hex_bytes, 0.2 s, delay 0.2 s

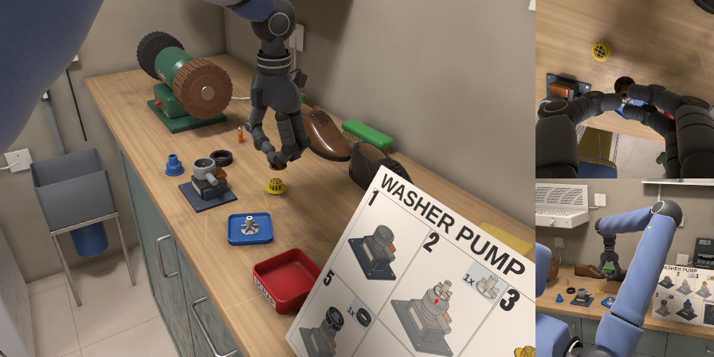R 5 422 751, 0 100 0, 67 0 -74, 3, tips 0 -15 158, 15 13 161, -15 8 159. Base. Camera 559, -1 53 85, 100 2 0

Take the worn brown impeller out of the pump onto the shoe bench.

8C093D97E8087E98B0FF5800800800800800800800800800800800800
